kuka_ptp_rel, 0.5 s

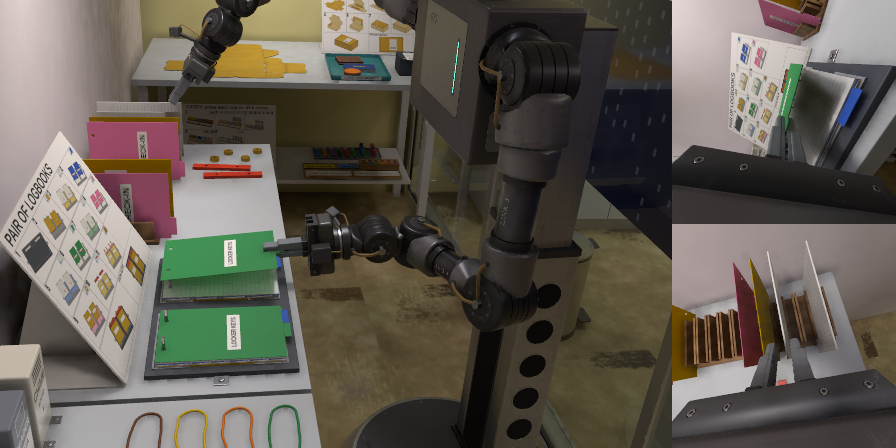R joints 106 64 -121 95 -44 -14 -57, 623 -502 1044, 57 -4 -82, -8 -100 0, 20. L joints 2 11 -69 106 67 -13 -94, 459 66 924, 99 -6 -9, -9 0 -100, 1. Torso joints 826. Base. Camera 613 1293 1616, -20 -87 -46, -98 20 5

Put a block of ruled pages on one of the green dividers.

R: PTP_REL {A1 -5.37, A2 -3.41, A3 0.02, A4 -6.39, A5 5.15, A6 1.24, A7 -1.91}
L: PTP_REL {A1 -0.31, A2 -0.48, A3 0.16, A4 -1.50, A5 0.17, A6 0.44, A7 0.21}
L: GRIP(0.0)
